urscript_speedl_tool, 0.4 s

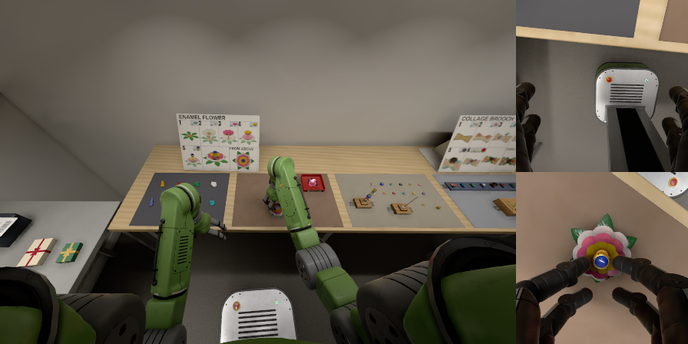R 81 705 386, 0 100 0, -84 0 -54, 20, tips 19 -18 146, 18 18 147, -18 18 146, -18 -18 146. L -201 645 223, 0 100 0, 100 0 6, 126, tips 18 74 147, 18 -74 147, -18 -74 147, -18 74 147. Base. Camera 748, 0 78 63, 100 0 0

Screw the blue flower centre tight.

speedl(in_tool([0.017, 0.035, -0.001, 0.00, 0.00, -2.17]), a=5) # right
rq_move(214) # right
set_thumb([0.000, 0.000, 0.000]) # right
set_index([0.000, 0.000, 0.000]) # right
set_middle([0.000, 0.000, 0.000]) # right
set_ring([0.000, 0.000, 0.000]) # right
speedl(in_tool([0.000, 0.000, 0.000, 0.00, 0.00, 0.00]), a=5) # left
rq_move(0) # left
set_thumb([0.000, 0.000, 0.000]) # left
set_index([0.000, 0.000, 0.000]) # left
set_middle([0.000, 0.000, 0.000]) # left
set_ring([0.000, 0.000, 0.000]) # left
set_base([0.000, 0.000, 0.000])
